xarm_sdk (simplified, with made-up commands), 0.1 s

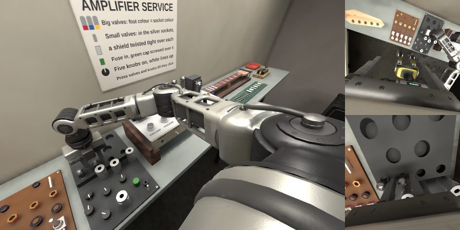R 503 -80 46, 0 0 -100, -9 -100 0, 37. L 373 155 578, 0 0 -100, 0 -100 0, 110. Base. Head -48 38. Camera 98 -64 498, 53 -59 -61, -74 -67 0
right.set_servo_cartesian([503.2, -79.6, 46.0, -179.8, 0.3, -5.0])
right.set_gripper_position(283)
left.set_servo_cartesian([373.4, 154.8, 577.8, 179.9, -0.1, 0.1])
left.set_gripper_position(850)
base.move(0.0, 0.0, 0.0)
head.move(-47.9, 37.9)

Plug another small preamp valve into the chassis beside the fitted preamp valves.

right.set_servo_cartesian([503.1, -79.7, 40.7, -179.8, 0.2, -5.0])
left.set_servo_cartesian([373.3, 154.8, 577.9, 179.9, -0.1, 0.1])
base.move(-0.1, 0.0, 0.0)
